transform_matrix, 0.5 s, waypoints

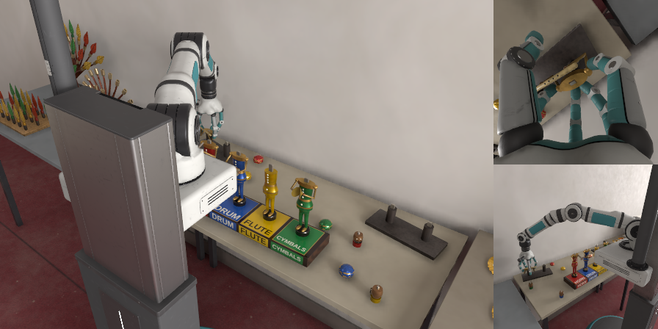R 641 409 77, 0 0 -100, 97 -24 0, 58, tips 0 -83 148, 40 -13 149, 9 12 147, -8 11 147, -40 -13 148. Base. Camera -527 -656 905, 68 51 -53, 60 -80 0
matrix: 0.244 0.970 0.001 0.641 0.970 -0.244 0.002 0.409 0.002 0.001 -1.000 0.077; gripper: 0.058; thumb: 0.000 -0.083 0.148; index: 0.040 -0.013 0.149; middle: 0.009 0.012 0.147; ring: -0.008 0.011 0.147; little: -0.040 -0.013 0.148
base: 0.000 0.000 0.000

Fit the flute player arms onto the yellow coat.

matrix: 0.246 0.969 -0.003 0.642 0.969 -0.246 -0.003 0.408 -0.003 -0.002 -1.000 0.076; gripper: 0.046; thumb: 0.000 -0.064 0.148; index: 0.030 -0.010 0.147; ring: -0.008 0.011 0.146; little: -0.030 -0.010 0.147
base: 0.001 0.000 0.001
